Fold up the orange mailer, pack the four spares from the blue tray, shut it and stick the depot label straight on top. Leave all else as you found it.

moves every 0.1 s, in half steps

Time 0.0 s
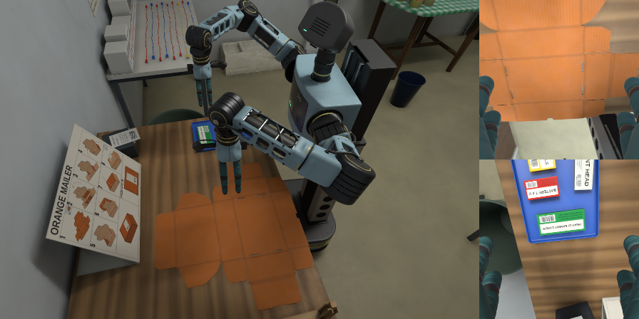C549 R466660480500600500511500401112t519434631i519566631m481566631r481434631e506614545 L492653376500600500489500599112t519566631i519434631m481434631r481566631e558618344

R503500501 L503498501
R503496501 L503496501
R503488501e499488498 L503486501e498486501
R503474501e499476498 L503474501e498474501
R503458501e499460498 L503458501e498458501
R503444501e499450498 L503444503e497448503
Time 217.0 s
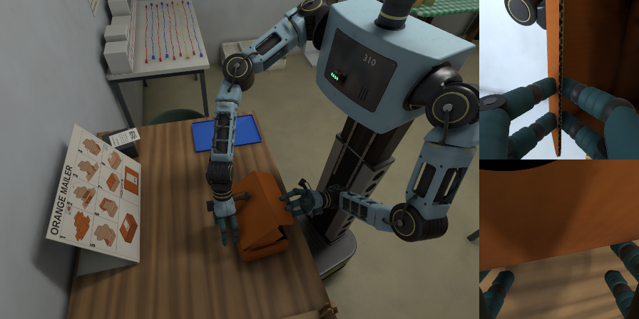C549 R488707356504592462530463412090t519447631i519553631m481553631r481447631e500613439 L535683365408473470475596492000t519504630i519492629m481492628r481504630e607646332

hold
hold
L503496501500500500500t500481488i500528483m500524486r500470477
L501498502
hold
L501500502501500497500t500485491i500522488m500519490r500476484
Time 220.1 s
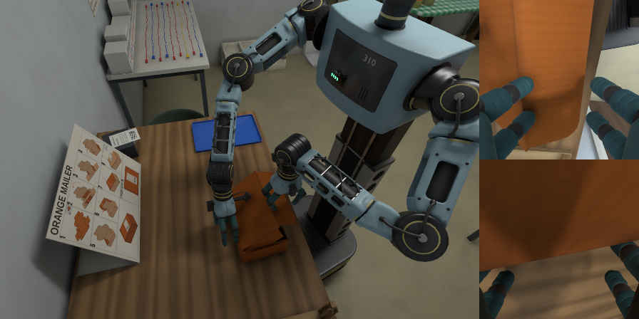C549 R488707356504592462530463412090t519447631i519553631m481553631r481447631e500613439 L529674364501600500595499531050t519535631i519469630m481469631r481535631e587626315

L467514490m500494501
L488506496499498498500m500497500
L497502499i500499500m500499500
hold
hold
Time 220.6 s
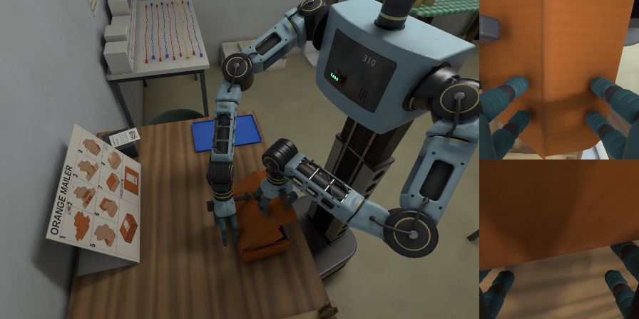C549 R488707356504592462530463412090t519447631i519553631m481553631r481447631e499612439 L525676363504600501595496531055t519536631i519464631m481464631r481535631e584626316

L493512498499500504500
L489524497497500509500
L484532495492500522500
L481534494489500531500e520502491
L481534494487500538500r500500501
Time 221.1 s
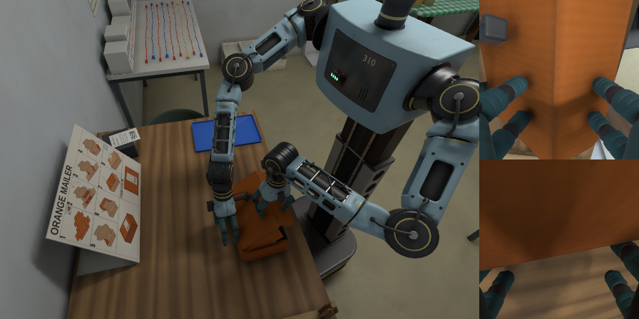C549 R488707356504592462530463412090t519447631i519553631m481553631r481447631e500613439 L523680362495600498595505531057t519537631i519464631m481464631r481536631e586627316

L482534496489500537500i500502500m500502500r500498501
L491538497490500533500t500495499i500507499m500507499r500493499
Ri500499500 L498538501491500528500t500493499i500509499m500509499r500490499
L503530501494500521500i500509499m500508499r500490499
Rt500500499 Lt500493500i500508499m500507499r500490499
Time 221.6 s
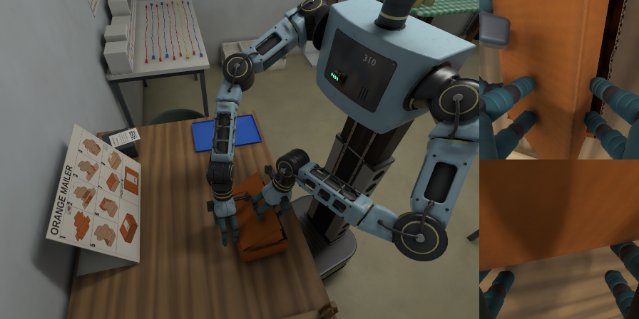C549 R488707356504592462530463412090t519447631i519553631m481553631r481447631e500613439 L520686361475596492592527530046t519533630i519471631m481471630r481532631e591629315

Lt500496500i500503500m500503500r500494500
Lt500498500i500501500m500501500r500497500
Lt500500501i500499500m500499500r500499500
Ri500501500 Li500498500r500499500
L500504500t500501500m500498500r500499500
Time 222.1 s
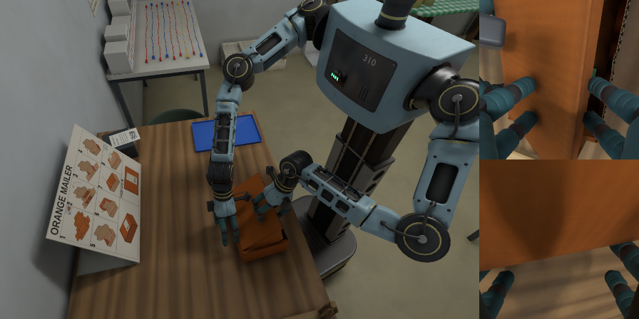C549 R488707356504592462530463412089t519447630i519553631m481553631r481447631e500613439 L520687361472596491591529530045t519533631i519471631m481471630r481531631e593629315

Rt499500501 Li500498500r500500501
L500504500498500501500
L505514503497500505500m500499501
L512524504497500509500m500499501r500499500
L522530508496500512500
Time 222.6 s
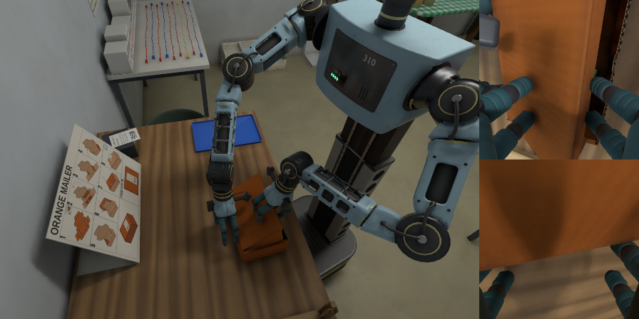C549 R488707356504592462530463412090t518447631i519553631m481553631r481447631e500613439 L521689361470595490590531529049t519534631i519469630m481468631r481533632e593630315

Rt501500500 L528528509496500514500i500499500
L535524511497500509500
L541522514m500502500
L538520513500500494500
L534522512505500484500i500504500
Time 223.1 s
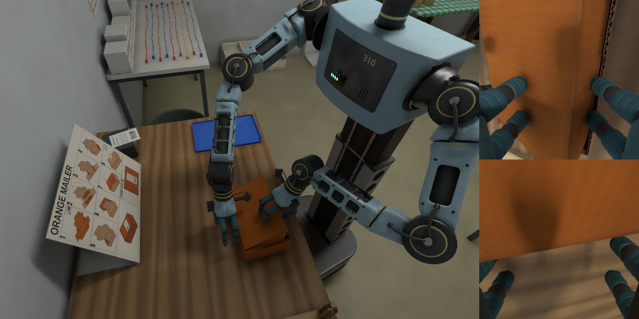C549 R488707356504592462530463412090t519447631i519553631m481553631r481447631e500613439 L527693363465593489588537529055t519535631i519464631m481463631r481534632e599632315

L523522507508500474500
L515522506510500467500
L508522504510500467500
L506524504509500472500t500501500i500501500m500502499r500502499
L505520503506500481500t500501500i500503500m500504500r500501500
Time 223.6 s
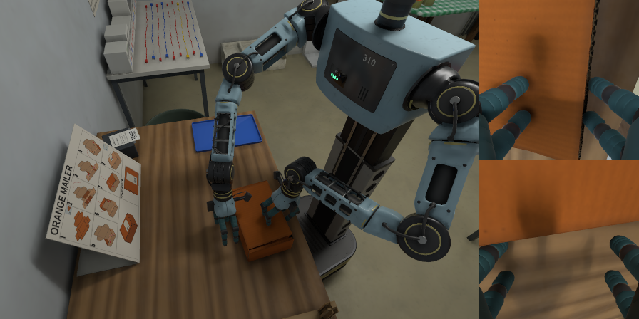C549 R488707356504592462530463412090t519447631i519553631m481553631r481447631e500613439 L530697364482598494593519530052t519534631i519465631m481464631r481532631e596632317

hold
Lt500502500i500499500m500500501r500502500
Lm500501500
Lt500501500m500501500
Lm500501500
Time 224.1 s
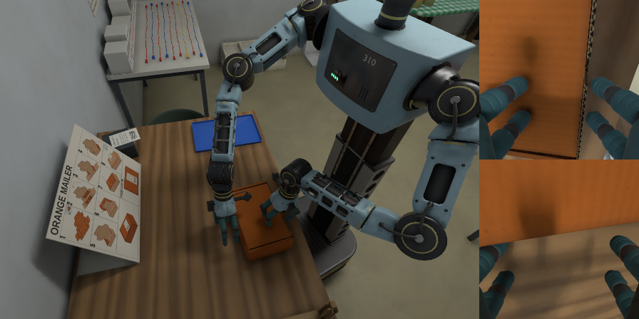C549 R488707356504592462530463412090t519447631i519553631m481553631r481447631e500613439 L530699364486599495594515530055t519536631i519464631m481464631r481535631e595633317

R501492502t500505500i500494500m500493500r500506500 L503494501t500502500i500497500m500498500r500503500
R494454500t500511500i500488500m500487500r500512500 L503456501r500503500e490484489
R487410500t500511500i500488500m500487500 L502408499t500502500
R491376510t500511500i500488500m500487500r500511500 L505372490
R498362524t500511500i500488500m500488500r500511500e453404549 L509358478499500498500
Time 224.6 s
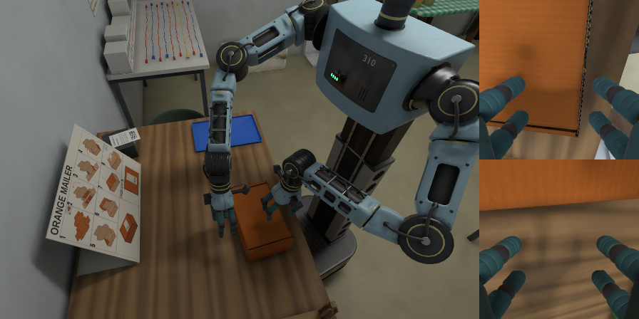C549 R486694357503592462530463412063t519461631i519540631m481538631r481460631e495606442 L530686363486599496594515531059t519538631i519462631m481462631r481537631e594629314

R499364549500500500500t500512500i500488500m500488500r500512500e455398568 L519360456499504496500
R496372571500504500500t500512500i500488500m500488500r500512500 L529370435499512496500
R484388592501510502500t500512500i500488500m500488500r500512500 L544386418498528494500
R472402606499518504500m500493500 L557402407495544491500
R459418615497528505500t500507498i500489498m500490498r500511498 L568420401494560489500
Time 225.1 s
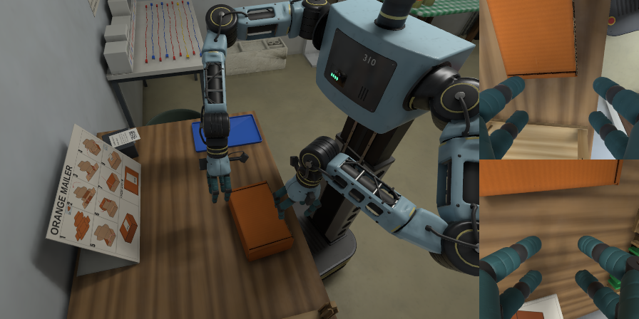C549 R483671372499592461525463411030t519478631i519524631m481523631r481476631e487587459 L537662349488599497598512515060t519538631i519462631m481462631r481537631e601617304

R450428620496536508500t500504500i500495500m500496500r500505500e500446626 L572436400494568487500
R441438621492542509500t500507498i500490497m500490497r500511497e510456625 L573452404496572487500
R436446623491546510500t500514495i500480492m500480492r500520492e520466622 L574462406497574486500
R429456623487550511500t500499501i500501501m500502501r500499501 L573472410498576488500
R426462624485552511500m500507503 L573478410500576487500
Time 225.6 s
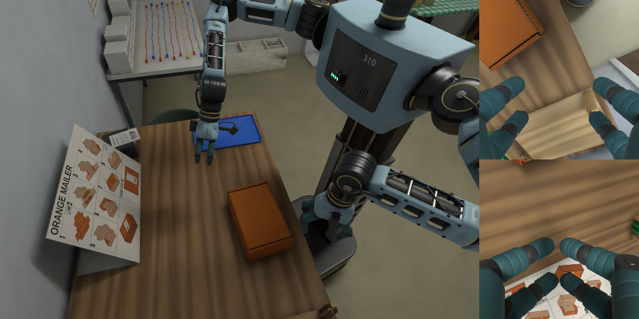C549 R471660392483589458504458409004t519488628i519508627m481508627r481491627e489578484 L550654332494600499596505471060t519538631i519462631m481462631r481537631e622600298

R421466624483554512500t500492503i500511504r500489504 L574484412501576489500
R419470624479556511500 L569488418501572489500
R417474623475556513500 L552492440499552492500
R416478621473556513500 L530496465
R414482622469554515500
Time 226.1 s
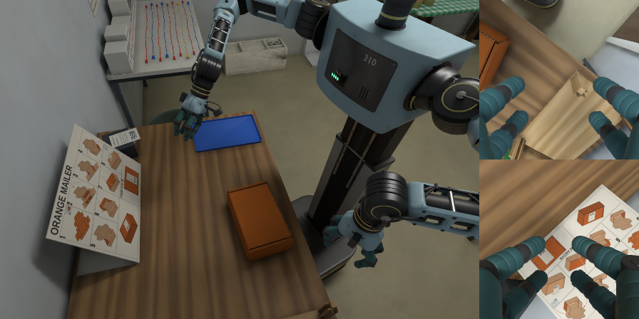C549 R453654418458579456473443423022t519480631i519519631m481519631r481481631e500582508 L562652318500600500575500434060t519538631i519462631m481462631r481538631e636588300

R414486620467552513500
R412488620464550512500
R414488620460550513500
R412490620458548514500
R412492620454546515500
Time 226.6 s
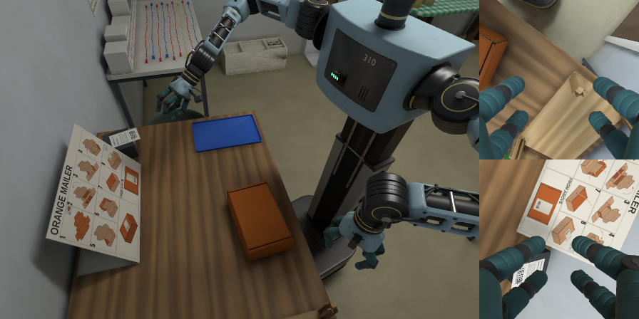C549 R434651441437563455457423453023t519480631i519519631m481519631r481480631e512587521 L562652317500600500575500434060t519538631i519462631m481462631r481537631e636588300

R410494621452544514500
R411496618452540514500
R421498605453534511500
R434500592459526510500
R444502578463522508500
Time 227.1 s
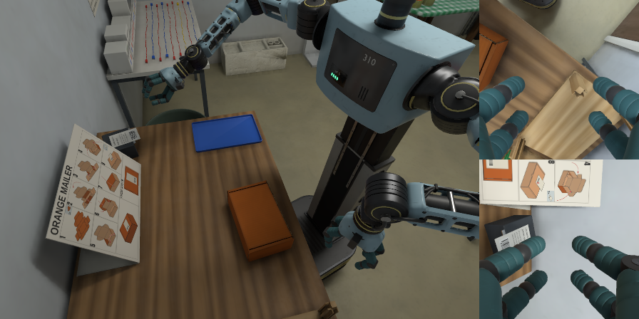C549 R418650461422545456456411487023t519480631i519519631m481519631r481480631e516589524 L562652317500600500575500434060t519538631i519462631m481462631r481537631e636588300

R462504555472514505500
R479502530
hold
hold
hold
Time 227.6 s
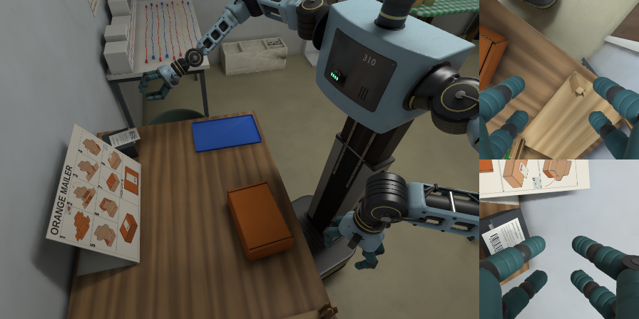C549 R412651468418538456458409501023t519480631i519519631m481519631r481480631e515590523 L562652317500600500575500434060t519538631i519462631m481462631r481537631e636588300

hold
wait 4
R504498499 L504500499
hold
R504498499
hold
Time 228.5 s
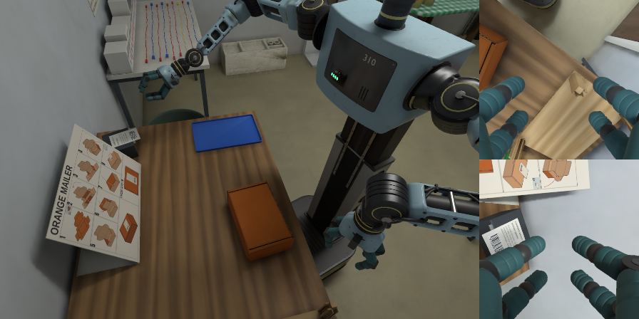C549 R412651468418538456458409501023t519480631i519519631m481519631r481480631e515590523 L562652317500600500575500434060t519538631i519462631m481462631r481537631e636588300

hold
hold
R502500499 L503502501
R502510499e497512499 L503512501e500512500
R502526499e497528499 L503526501e500526500
R503544501e497544499 L502544499e500542500
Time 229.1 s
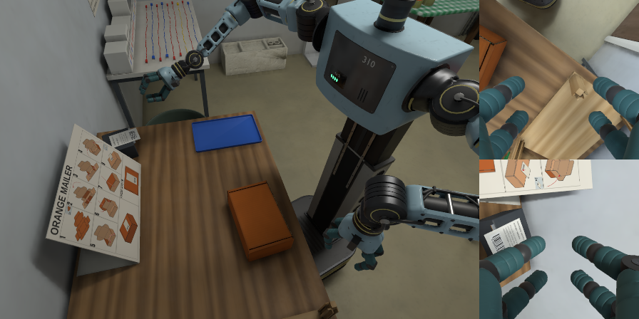C549 R412653467418538456458409501023t519480631i519519631m481519631r481480631e515591523 L563655317500600500575500434060t519538631i519462631m481462631r481537631e636589300

R503560501e494554496 L502560499e497554499
R503564501e494558496 L502564499e497558499
R502560499e497558497 L503562501e500558500
R502556499e497556499 L503556501e500556500
R503552501e500554500 L503554501e500556500
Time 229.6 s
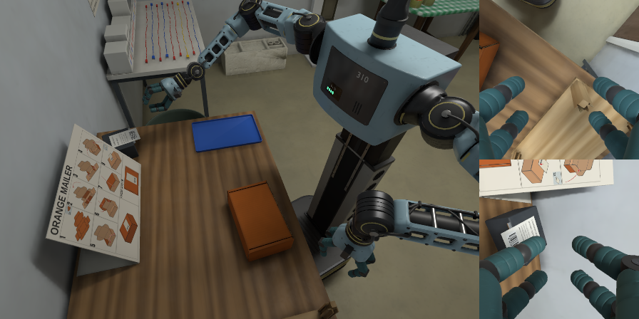C549 R412665467418538456458409501023t519480631i519519631m481519631r481480631e514602523 L562667317500600500575500434060t519538631i519462631m481462631r481537631e636600300

R503552501e499554498 L502554499e500556500
R503552501e500554500 L502554499e500554500
R502552499e499554498 L502552499e500554500
R502550499e500552500 L502550499e500552500
R502540499e503550501 L503542501e500550500
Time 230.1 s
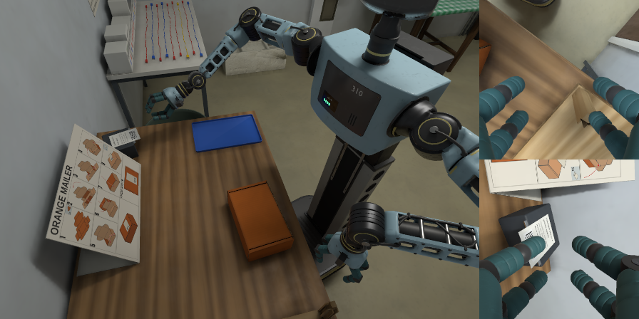C549 R412676467418538456458409501023t519480631i519519631m481519631r481480631e514613523 L562677317500600500575500434060t519538631i519462631m481462631r481537631e636611300

R503526501e503538503 L503528501e500540500
hold
hold
hold
hold
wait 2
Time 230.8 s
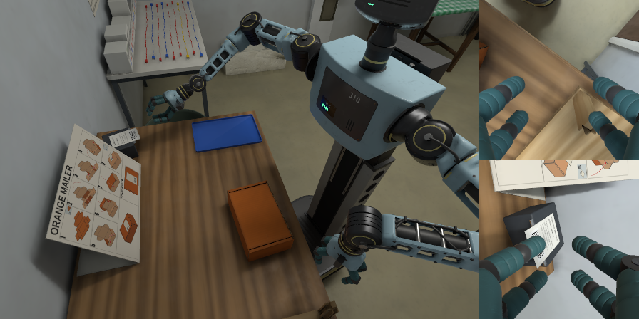C549 R412678467418538456458409501023t519480631i519519631m481519631r481480631e515617523 L562680317500600500575500434060t519538631i519462631m481462631r481537631e636615300

hold
Re502506499
hold
Re502506499
Re502504499
Re502504499
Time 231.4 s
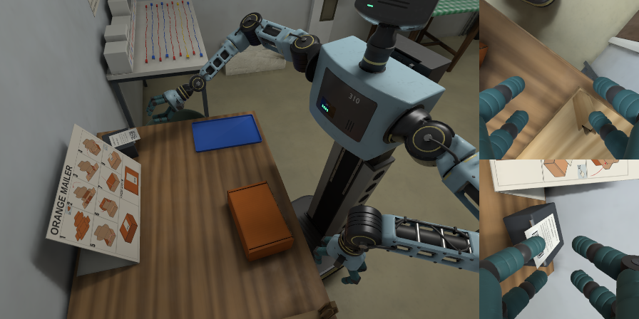C549 R412678467418538456458409501023t519480631i519519631m481519631r481480631e515618523 L562680317500600500575500434060t519538631i519462631m481462631r481537631e636616300

Re502504499
Re502504499
Re501504497
Re501504497
hold
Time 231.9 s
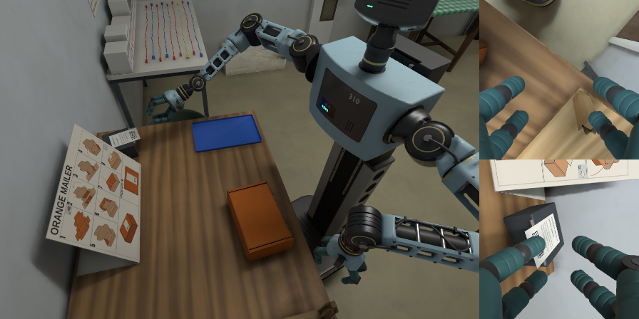C549 R412678467418538456458409501023t519480631i519519631m481519631r481480631e515619524 L562680317500600500575500434060t519538631i519462631m481462631r481537631e636616300

Re514530504
R499500498501500502500e516538505
R484528503506496511500e525602494
R462564519513494525500e546692461
R441598545518496536500e557758407
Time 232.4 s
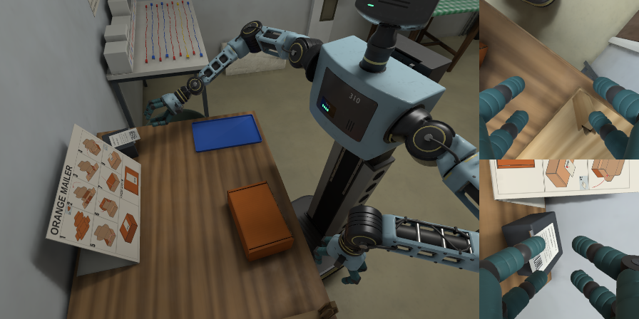C549 R410680462419535452462408497023t519480631i519519631m481519631r481480631e516629521 L563680317500600500575500434060t519538631i519462631m481462631r481537631e636616300

R432624569519500538500e546756347
R443622549512502530500
R455606505504502520500
R462570468499500511500
R463536460497500505500
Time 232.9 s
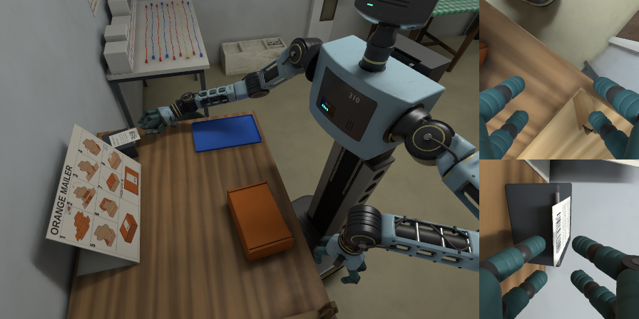C549 R397699470414522454481402489023t519480631i519519631m481519631r481480631e518664494 L562680317500600500575500434060t519538631i519462631m481462631r481537631e636616300

R463514464
R466504474
R475498483
R485498488
hold
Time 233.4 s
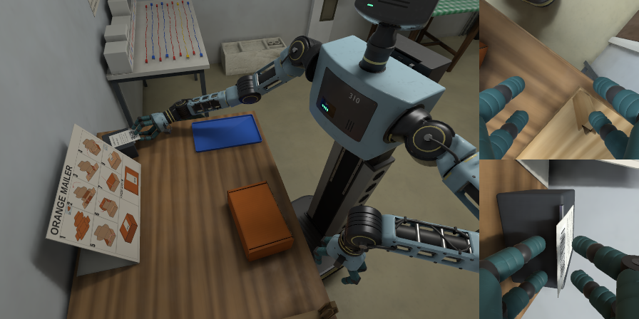C549 R391701465414521454481402490023t519480631i519519631m481519631r481480631e510661485 L562680317500600500575500434060t519538631i519462631m481462631r481537631e636616300

hold
hold
hold
Rt500504500i500497500m500497500r500503500
Rt500505500i500495500m500495500r500505500
R503496501t500505500r500505500
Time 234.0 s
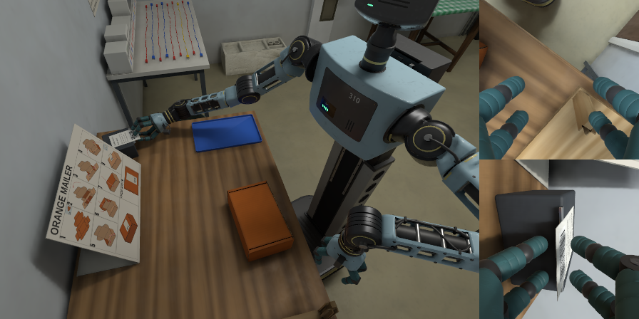C549 R391701464414521454481402490018t519483631i519517631m481517631r481483631e509660485 L562680317500600500575500434060t519538631i519462631m481462631r481537631e636616300

Rt500505500i500495500m500495500r500505500
Rt500505500i500495500m500495500r500505500
Rt500505500i500495500m500495500r500505500
Rt500505500i500495500m500495500r500505500
Rt500505500i500495500m500495500r500505500
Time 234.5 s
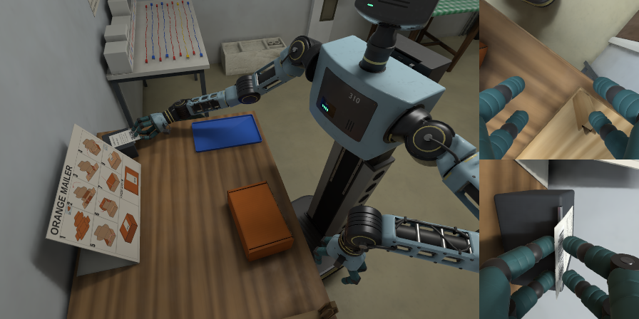C549 R391701464414521454481402490003t519491631i519510631m481510631r481490631e509660485 L562680317500600500575500434060t519538631i519462631m481462631r481537631e636616300

Rt500505500i500495500m500495500r500505500
R505492503i500495500m500496500r500505500
R508482506t500504498i500495498m500495498r500505498
R516472509t500507496i500489494m500489494r500511494
R526460514t500510494i500484491m500484491r500516491
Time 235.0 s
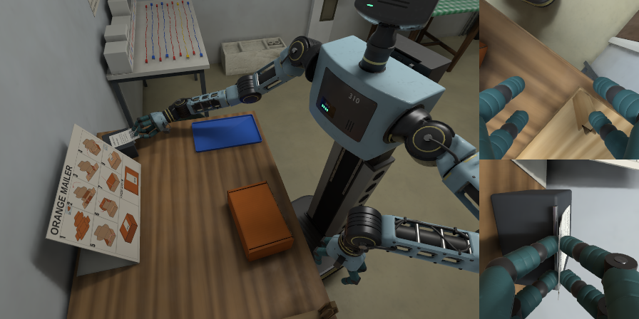C549 R391699465414521454481402490000t519495631i519507631m481507631r481493631e511661487 L562680317500600500575500434060t519538631i519462631m481462631r481537631e636616300

R539448521r500515492
R543438521i500486492r500514492
R546416525500500500500
R550392523501500497500r500513493
R567396505503500497500
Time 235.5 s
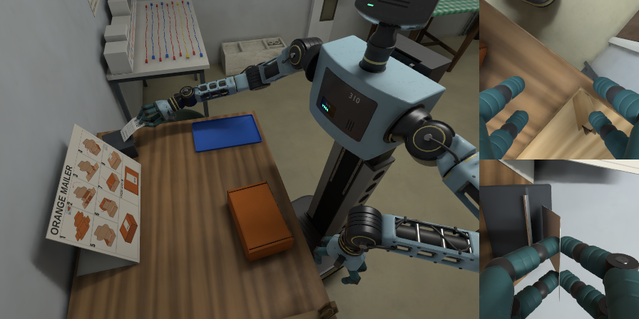C549 R399686471413522456480402490000t519495630i519507630m481506630r481494630e521657507 L562680317500600500575500434060t519538631i519462631m481462631r481537631e636616300

R588420474
R598456429501498497500
R598480395501500497500
R590498377501502496500
R583504375501506496500
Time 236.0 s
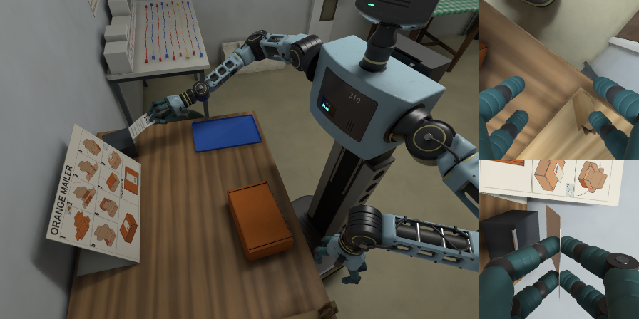C549 R415675458413524456479403489000t519495630i519507630m481506630r481494630e520633523 L563680317500600500575500434060t519538631i519462631m481462631r481537631e636616300

R577506373
R574504370501506497500
R575504365e483568455
R574502363499504498500e483578444
R577500364
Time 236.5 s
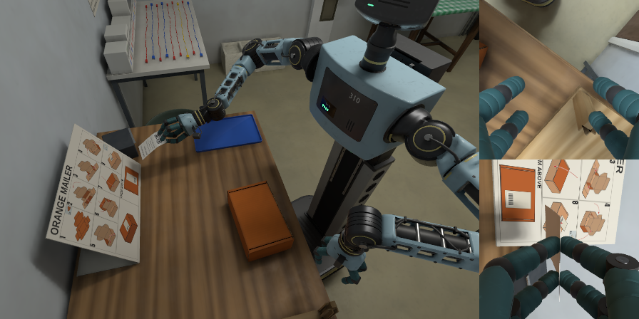C549 R429677435412525460477403489000t519495630i519507630m481506630r481494630e517642517 L563680317500600500575500434060t519538631i519462631m481462631r481537631e636616300

R580500368499504498500
R586500372500504500500
R594500378500504500500e504584412
R603500385500504500500e510578410
R609500392500504500500e516572408
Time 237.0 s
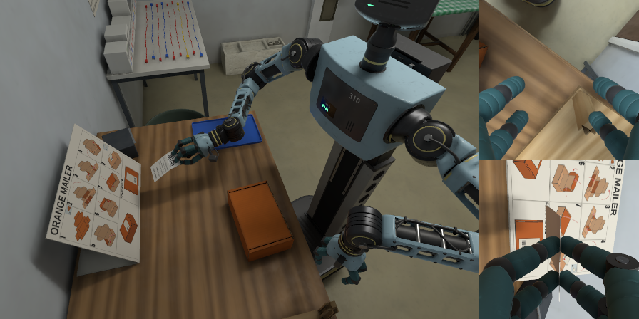C549 R447678408411526463476403490000t519495630i519507630m481506630r481494630e517659501 L563680317500600500575500434060t519538631i519462631m481462631r481537631e636616300

R615500398500504500500e523568406
R619500401500506500500e531564403
R622500406
R624500412498504501500
R628500417498504501500
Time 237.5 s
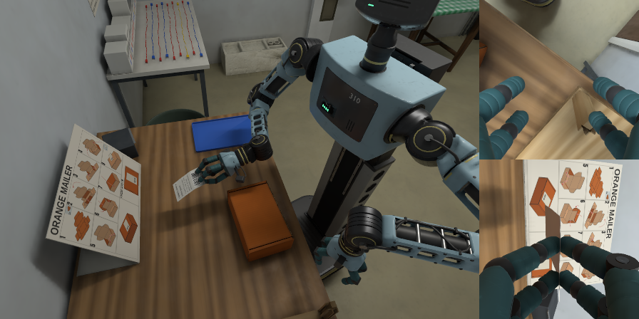C549 R470678388409526467476403490000t519495630i519507630m481506630r481494630e523671483 L563680317500600500575500434060t519538631i519462631m481462631r481537631e636616300

R629500421498504501500t500508497e554540404
R633500424500504500500e556532403
R634502428500504500500e559524404
R637500431500504500500e564518409
R639500436500504500500e569512411
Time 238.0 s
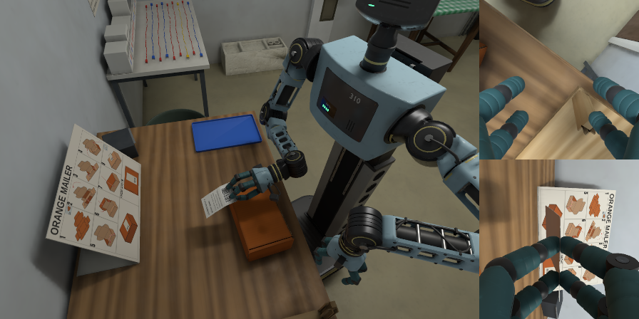C549 R496679373408526470476403491000t519495631i519507630m481506630r481494630e535678464 L563680317500600500575500434060t519538631i519462631m481462631r481537631e636616300

R640500440498504501500e573506414
R640500445498504501500e574500418
R609500459
R566498478
R529498492499500498500
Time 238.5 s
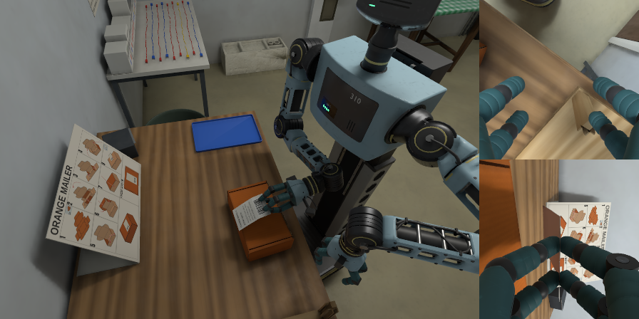C549 R520679363407525472476403492000t519495631i519507630m481506630r481494630e548679451 L563680317500600500575500434060t519538631i519462631m481462631r481537631e636616300

R508498499
hold
hold
hold
hold
R501500504
